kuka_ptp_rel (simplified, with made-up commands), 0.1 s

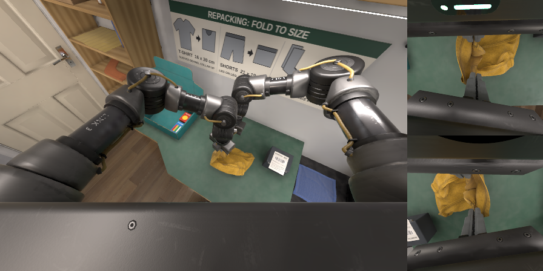R joints 87 17 -112 92 -67 0 17, 502 -132 160, -6 3 -100, 52 85 0, 2. L joints 82 -11 -107 89 -71 -16 144, 429 -88 160, 13 -8 -99, -72 -70 -4, 2. Torso joints 883. Base. Head 0 57. Camera 120 -1 765, 54 0 -84, 0 -100 0

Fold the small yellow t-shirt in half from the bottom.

R: PTP_REL {A1 -0.03, A2 -0.14, A3 0.03, A4 -0.23, A5 0.02, A6 0.06, A7 -0.08}
R: GRIP(5.1)
L: PTP_REL {A1 -0.01, A2 0.05, A3 0.00, A4 0.10, A5 -0.05, A6 -0.04, A7 0.05}
L: GRIP(0.0)
SET_base({forward 0.0, left 0.0, turn_left -0.28})
